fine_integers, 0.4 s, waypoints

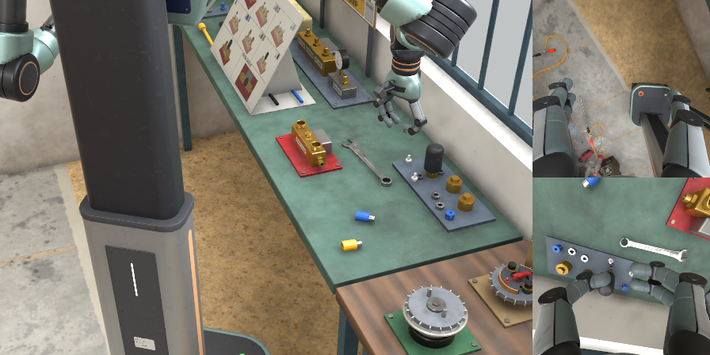R 288 -469 156, 0 0 -100, 61 79 0, 24, tips 0 -22 129, 12 19 131, -12 19 131. L 332 268 195, 25 8 -97, -1 -100 -8, 126, tips 0 75 145, 12 -74 147, -12 -74 147. Base. Camera -1138 -524 1043, 78 20 -59, 24 -97 -1
28755,-46855,15556,10057,29746,-6,2385,0,-2193,12910,1151,1902,13068,-1151,1902,13069,33162,26849,19540,-30378,346,-3786,12610,0,7514,14544,1152,-7409,14653,-1151,-7409,14653,0,0,0

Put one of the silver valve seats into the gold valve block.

25529,-54677,13552,4103,31159,21,1776,0,-1975,12930,1151,1891,13000,-1152,1891,13000,33216,26931,19478,-30383,342,-3780,12610,0,7516,14543,1152,-7410,14652,-1151,-7410,14652,8,14,6
